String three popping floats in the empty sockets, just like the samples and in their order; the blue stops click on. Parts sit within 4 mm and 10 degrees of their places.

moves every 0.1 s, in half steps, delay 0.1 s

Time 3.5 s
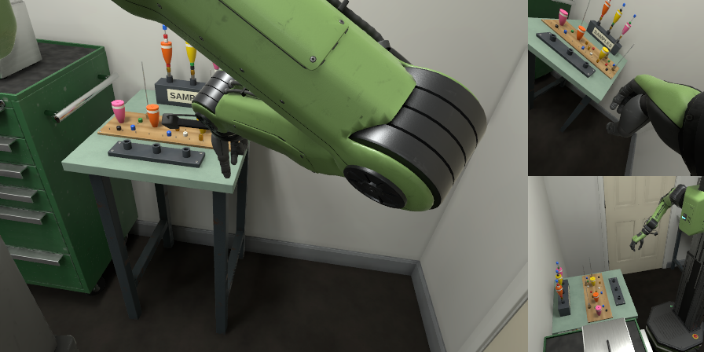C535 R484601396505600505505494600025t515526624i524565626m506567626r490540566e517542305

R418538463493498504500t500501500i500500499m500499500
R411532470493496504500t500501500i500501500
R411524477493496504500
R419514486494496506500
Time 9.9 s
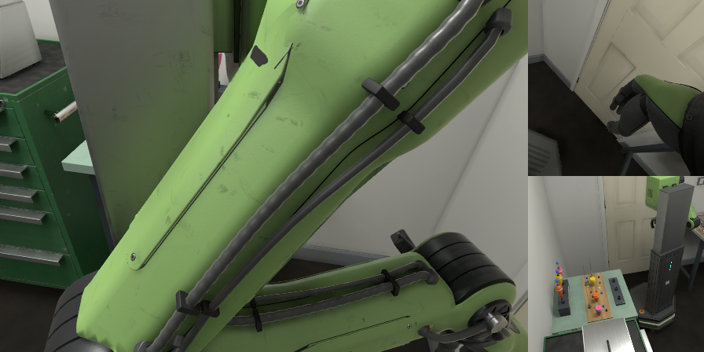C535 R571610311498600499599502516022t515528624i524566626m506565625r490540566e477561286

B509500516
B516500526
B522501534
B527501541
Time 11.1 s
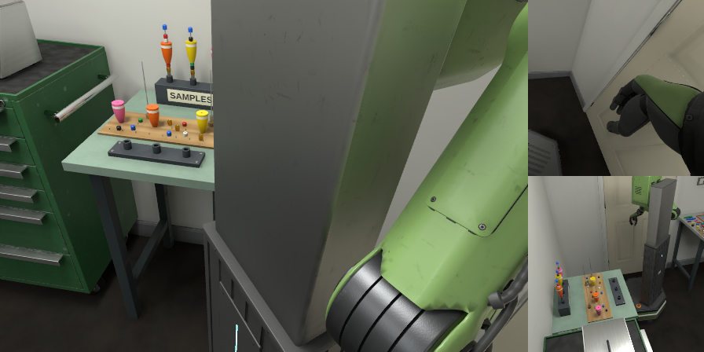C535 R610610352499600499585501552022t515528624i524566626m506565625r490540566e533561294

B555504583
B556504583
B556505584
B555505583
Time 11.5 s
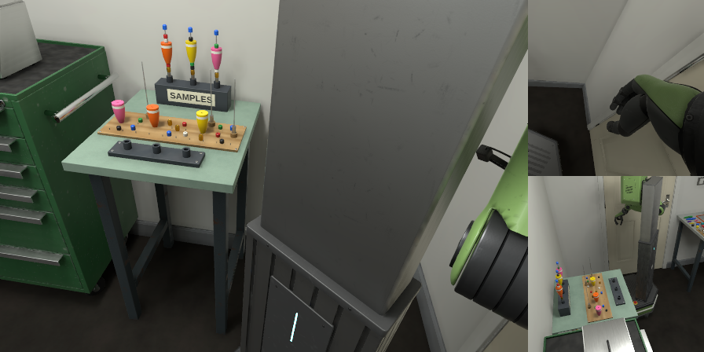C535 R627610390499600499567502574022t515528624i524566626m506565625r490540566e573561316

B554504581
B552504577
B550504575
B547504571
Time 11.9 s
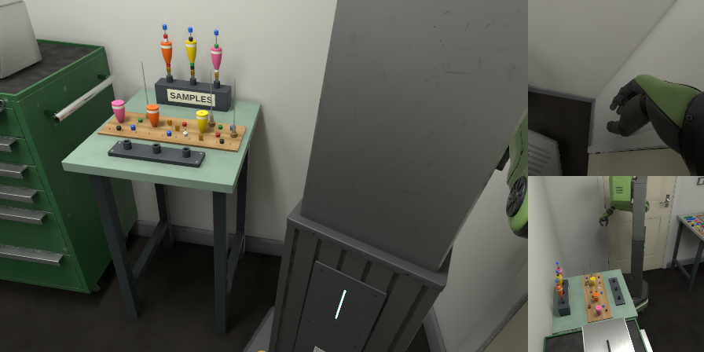C535 R634610426499600499548502588022t515528624i524566626m506565625r490540566e598561340

B544503565
B540503560
B536503554
B532502548
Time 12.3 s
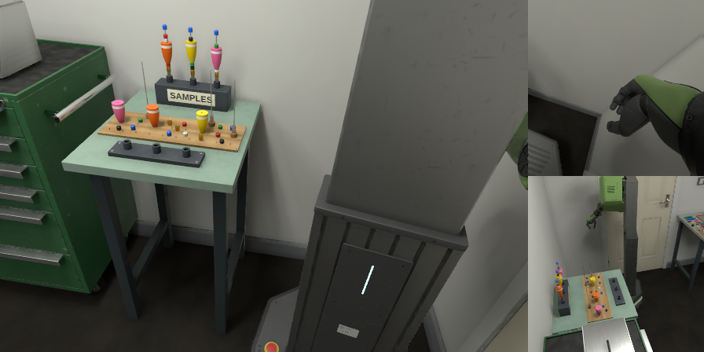C535 R632610456500600498530502596022t515528624i524566626m506565625r490540566e614561363

B528502539
B522502532
B516501524
B511501516
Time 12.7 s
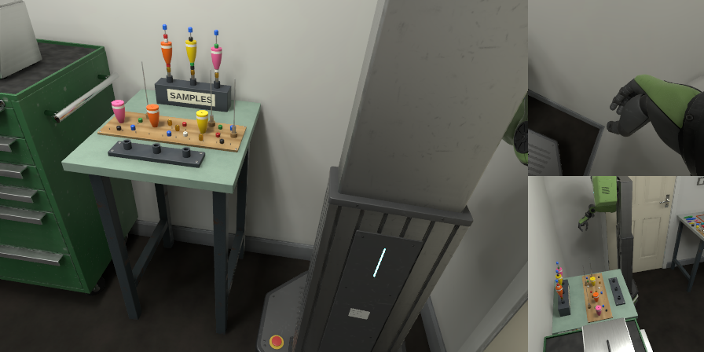C535 R629610473500600498518502598022t515528624i524566626m506565625r490540566e620561377

R501498494 B506501509
B501501506
B500501508
B500501515
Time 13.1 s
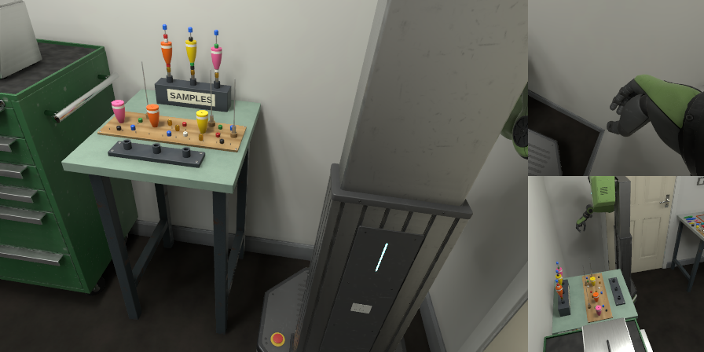C535 R628610476500600498517502599022t515528624i524566626m506565625r490540566e622561379

R498500501 B501501521
B502501526
B503501531
B502501536
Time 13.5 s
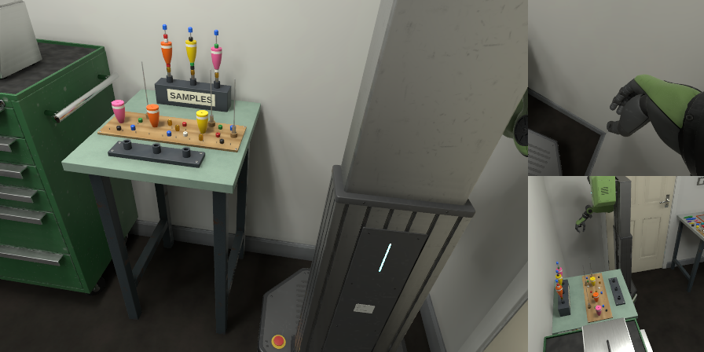C535 R625610479500600499511501599022t515528624i524566626m506565625r490540566e624561382

R498500501 B502501541
B503501547
B504501552
B504501556
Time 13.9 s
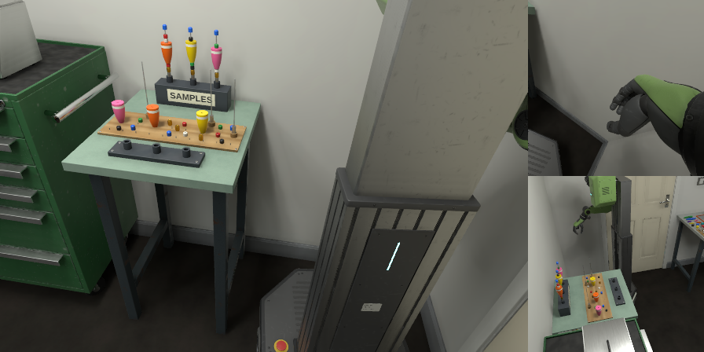C535 R618610485500600499499501600022t515528624i524566626m506565625r490540566e628561389

B504501561
B504501565
B504501569
B504502573
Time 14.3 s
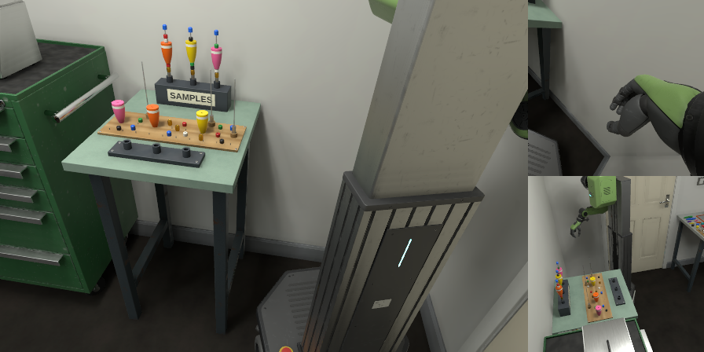C535 R604610495500600499479502598022t515528624i524566626m506565625r490540566e634561404

B505502576
R498500501 B505502578
B505502580
B505502583
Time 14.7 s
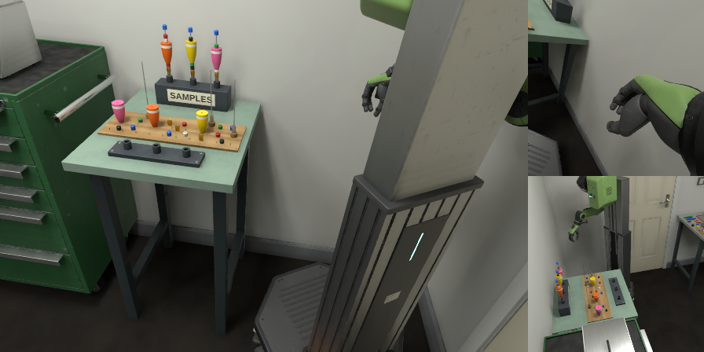C535 R586610502501600499457502590022t515528624i524566626m506565625r490540566e636561421

B505502584
B505502585
B505502586
B505502587
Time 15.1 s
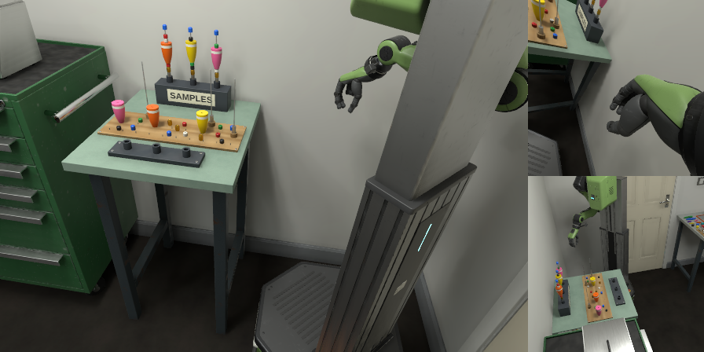C535 R565610504501600499436502576022t515528624i524566626m506565625r490540566e634561438

B504502586
B504503586
B505503586
B505503583
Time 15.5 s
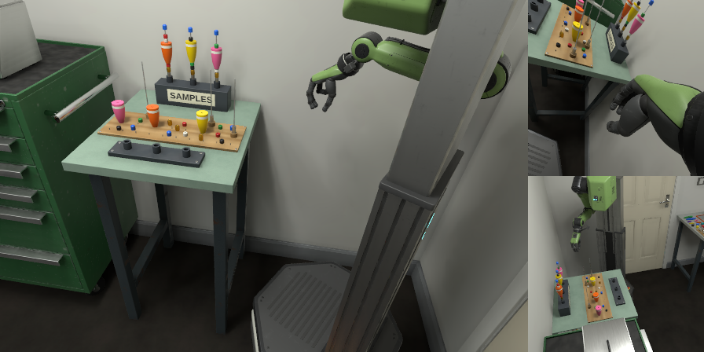C535 R547610501501600499420502560022t515528624i524566626m506565625r490540566e630561451

B504503579
B503503578
B503503578
B503503575
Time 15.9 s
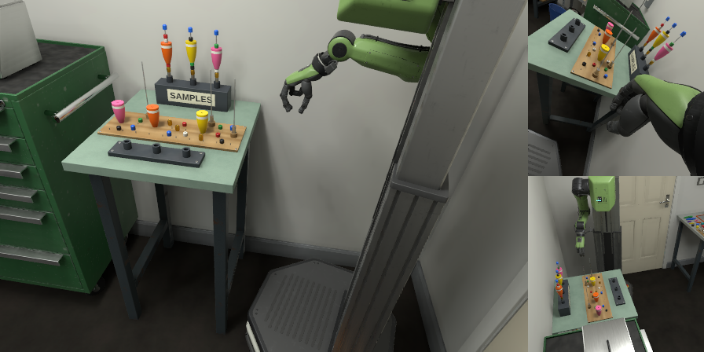C535 R526610493502600500407502536022t515528624i524566626m506565625r490540566e618561468

B503503571
B502503567
B502503563
B502504560
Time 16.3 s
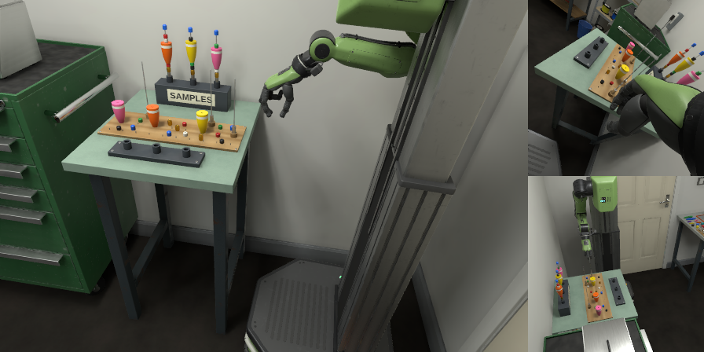C535 R512610483502600500401502517022t515528624i524566626m506565625r490540566e608561478

B502504555
R500500500 B502504548
B502504543
B502504538
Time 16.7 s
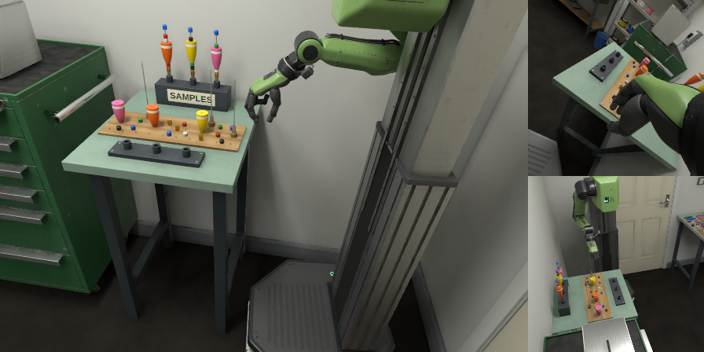C535 R504610474502600500400502501022t515528624i524566626m506565625r490540566e600561483

B502504532
B502504526
B501504520
B501504515
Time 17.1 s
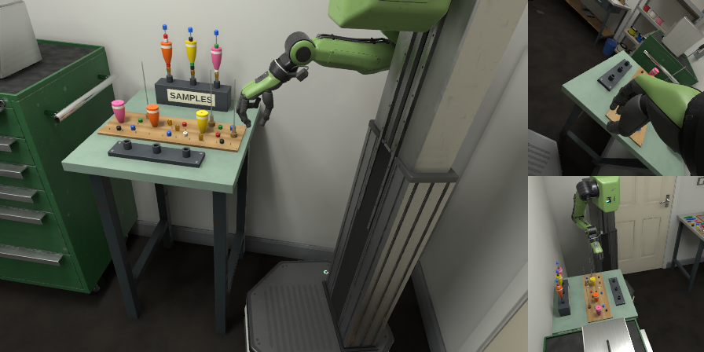C535 R500610468502600500400502492022t515528624i524566626m506565625r490540566e595561486

R503500501 B500504509
hold
hold
hold
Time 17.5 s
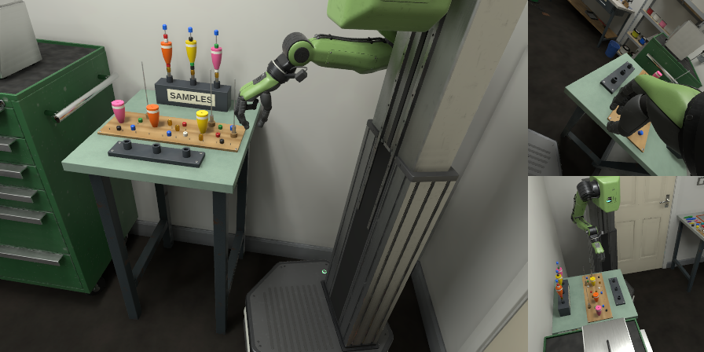C535 R499610467502600500400502490022t515528624i524566626m506565625r490540566e594561486

hold
R469500515497510499500 B500500500
R440500533494522499500
R414498547494530499500
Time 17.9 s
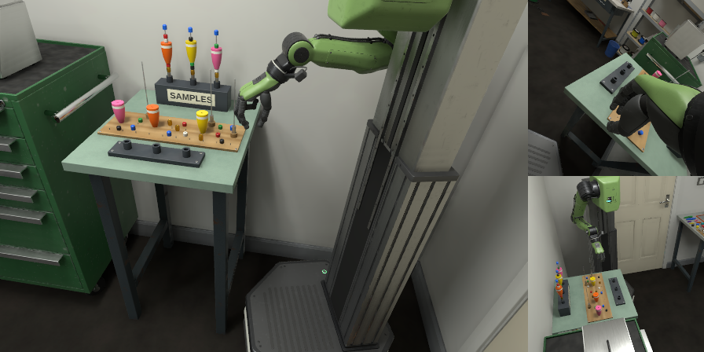C535 R496610469502600499400501495022t515528624i524566626m506565625r490540566e588564492

R403498552496536498500
R398500556496538498500
R402502555497538499500
R408504556495538503500
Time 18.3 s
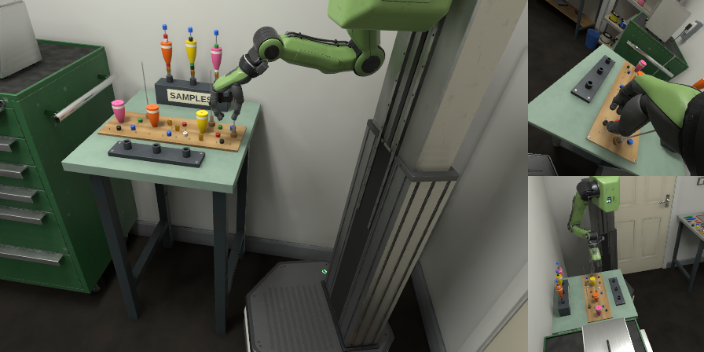C535 R475610479502600495402504521022t515528624i524566626m506565625r490540566e566571501

R409508558493538504500
R413514560492538506500
R414516562493538507500
R415520563491538508500
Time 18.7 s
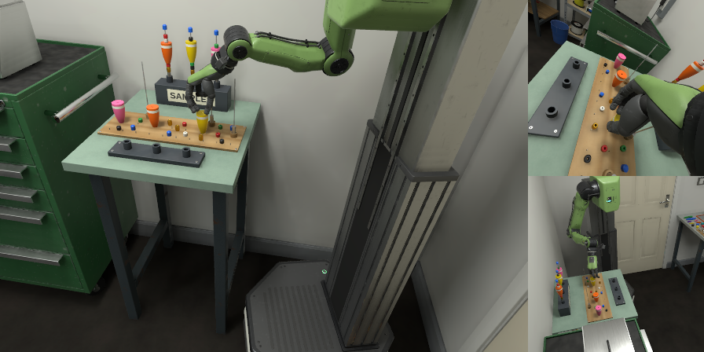C535 R456613491497599489412503547022t515528624i524566626m506565625r490540566e549572505

R416522565491536508500
R418524568491536511500
R418524571491536511500
R418524571489534509500
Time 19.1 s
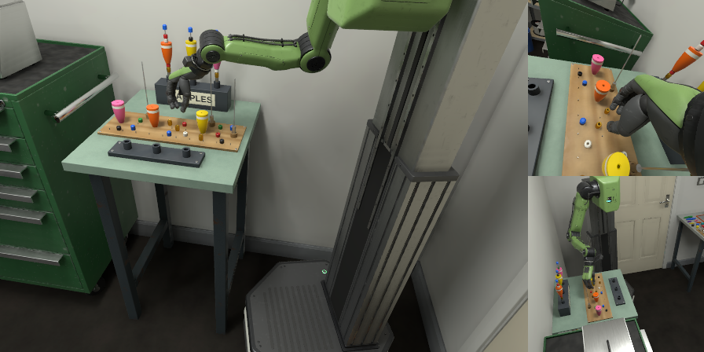C535 R437618504487598484428502569022t515528624i524566626m506565625r490540566e533571507

R421524569489532509500
R433520561491528508500
R448514549493520507500
R473508528496510505500
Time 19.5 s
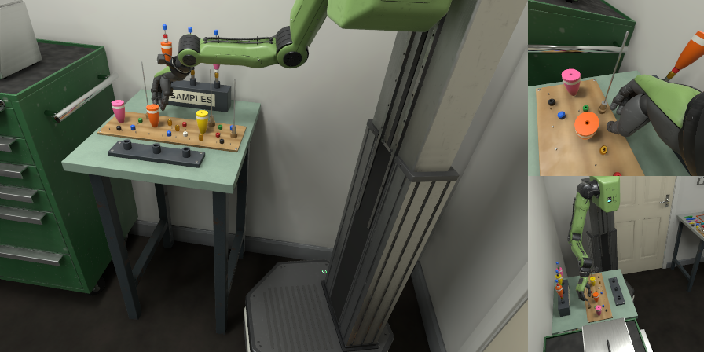C535 R421623516478596480444504583022t515528624i524566626m506565625r490540566e519568506

R493502512
hold
R501496502500500500500
hold
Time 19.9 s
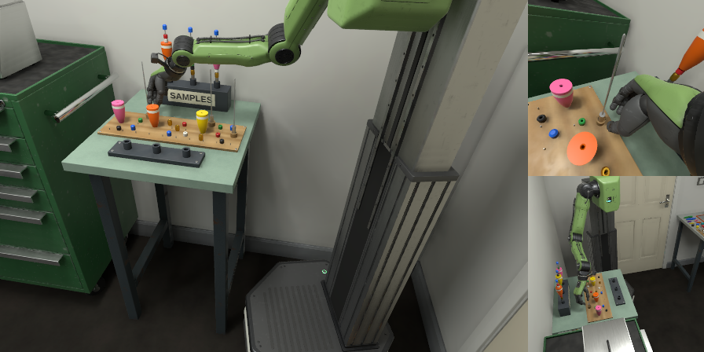C535 R419623519476595480447504585022t515528624i524566626m506565625r490540566e518568506

R497500499
R488508493500496500500
R478514485500492500500
R479516483500490500500
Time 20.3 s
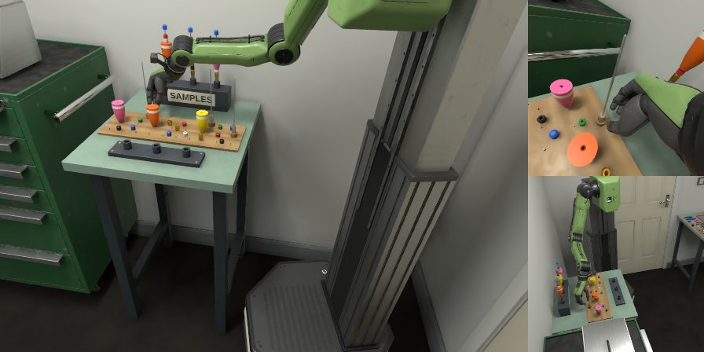C535 R417624518476595480445504584022t515528624i524566626m506565625r490540566e516568505

R483512485500492500500
R492506491
R497500495500498500500
hold
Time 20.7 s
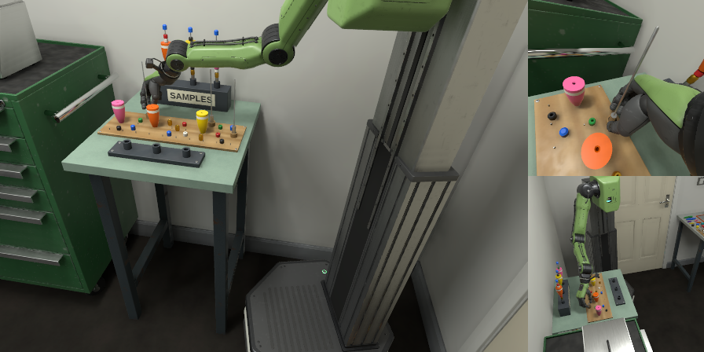C535 R414626515477595479442504581022t515528624i524566626m506565625r490540566e513568503

hold
Rt500504500i500495500m500495500
Ri500494500
Rt500504500i500494500m500495500
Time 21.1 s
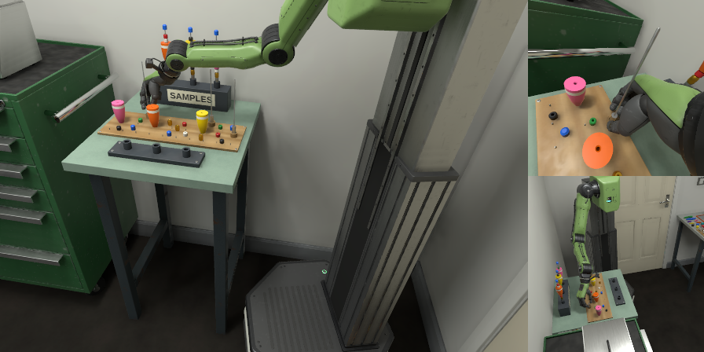C535 R414626515477595479441504581016t515531624i524562626m506562626r490540566e513568503

Rt500504500i500494500m500494500
Rt500504500i500494500m500495500
Rt500504500i500494500m500494500
Rt500502500i500493499m500494499
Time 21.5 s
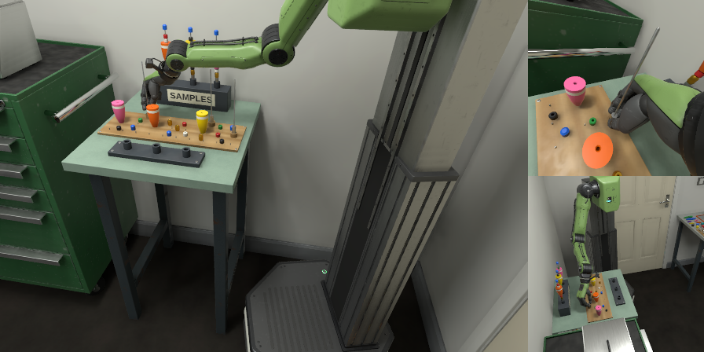C535 R414626515477595478441504581006t515534625i524556626m506556626r490540566e513568503

Rt500502499i499498499m500499499
Rr500500499
Rm500500499
Rr500500498
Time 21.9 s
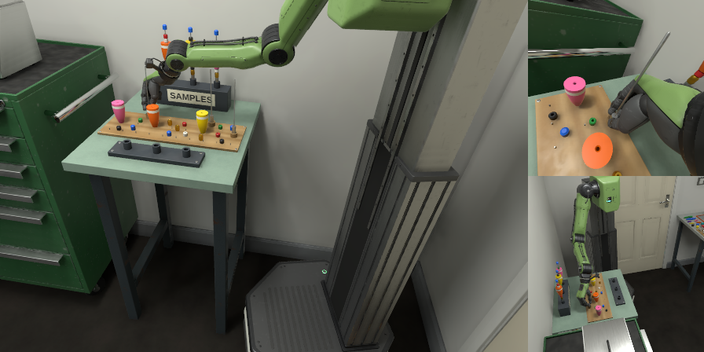C535 R414626515477595479441504581006t515534624i523555626m506556625r490540565e513568503

R500500500
hold
R499496498
R496480493502498499500
R491462482504494499500
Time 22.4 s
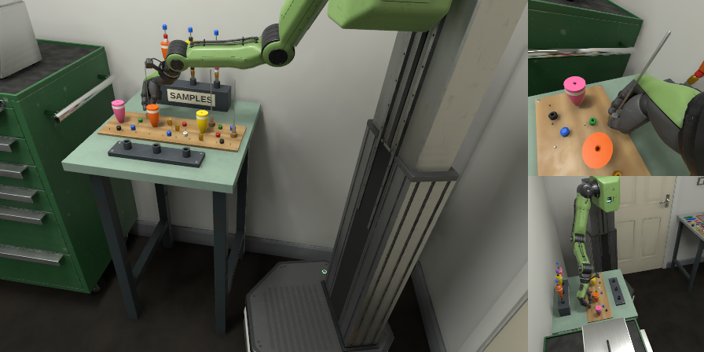C535 R414626515478595479441504581006t515534624i523555626m506556625r490540564e513568503

R482450459504488499500
R481454436503482498500
R486470418503474498500
R496488407502468499500
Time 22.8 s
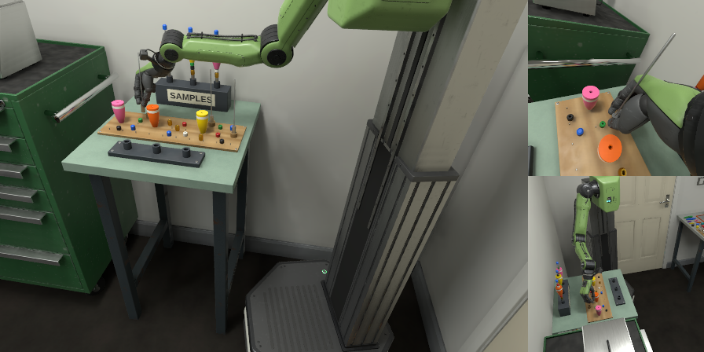C535 R411616505481596479433503574006t515534624i523555626m506556625r490540563e512569498

R503498402503466501500
R506502400503466501500
R507506402503466501500
R506508405504468502500
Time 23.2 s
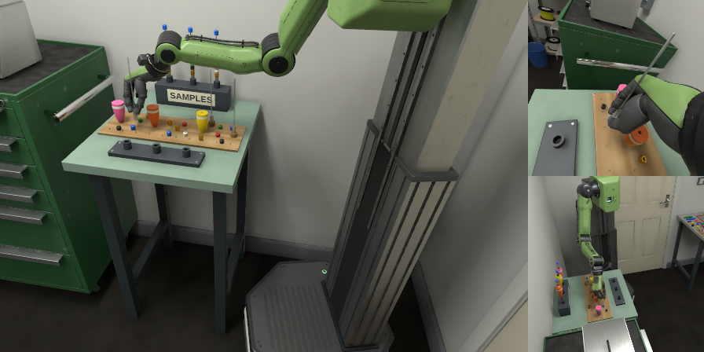C535 R412616485486596477417502556006t515534624i523555626m506556625r490540563e514572488

R504506418501472502500
R503504436501480502500
R502502463500488500500
hold
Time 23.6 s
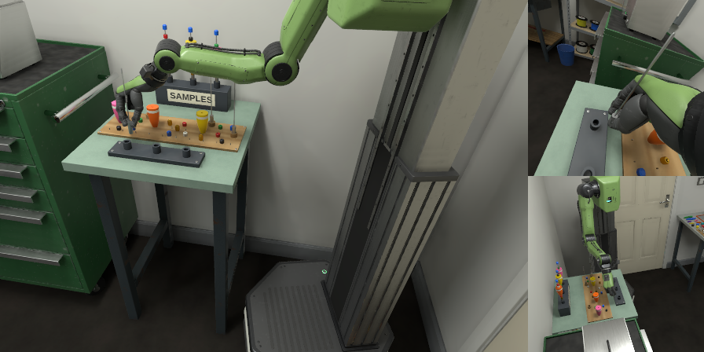C535 R413617470489597476408500540006t515534624i523555626m506556625r490540563e515574481

hold
hold
R495500484502494499500
R488502472505486497500
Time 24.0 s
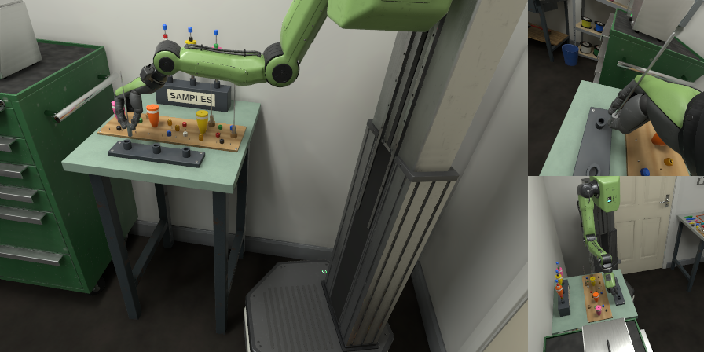C535 R413617469490597476408500538006t515534624i523555626m506556625r490540563e514574480

R489504476505488497500
R494506487
R498506497500498500500
R500508500
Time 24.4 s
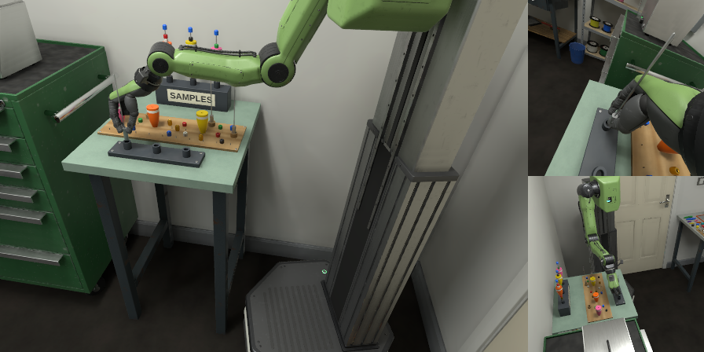C535 R411618465493597478405501532006t515534624i523555626m506556625r490540563e512573477

R503512501
R502514499
hold
hold
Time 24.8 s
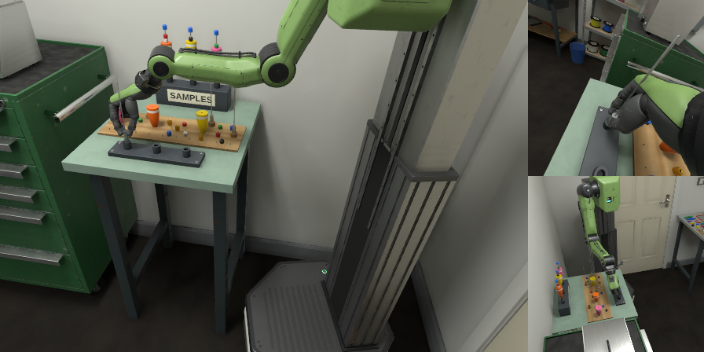C535 R412621465493597478405501532006t515534624i523555626m506556625r490540563e512573477

R500500500
hold
R500502500
R500512500
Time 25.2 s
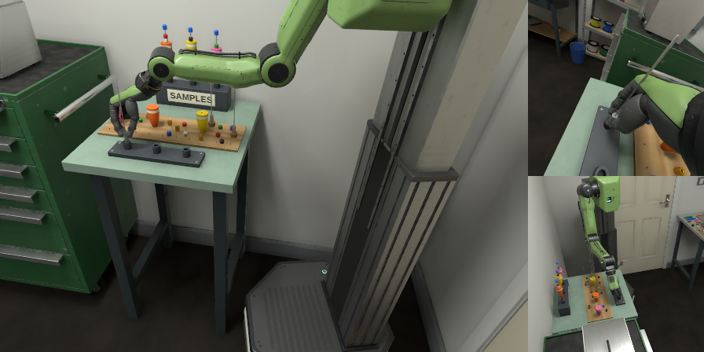C535 R412621465493597478405501532006t515534624i523555626m506556625r490540563e512573477

R500520500t500502500i500499500
R500516500t500501500i500499500m500499500
R500508500t500499500i500501500m500501500
R500504500t500498500i500502500m500502500
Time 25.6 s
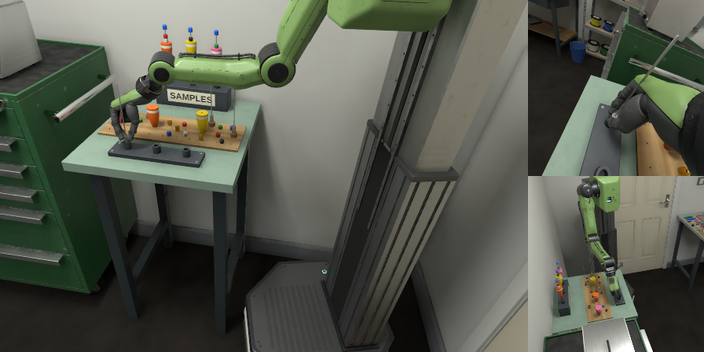C535 R412624465493597478405501532006t515534624i524555626m506556626r490540563e512573477

R500502500t500496500i500504500m500504500
Rt500495500i500505500m500506500
Rt500497500i500507500m500508500r500500501
Rt500499500m500505500r500500502
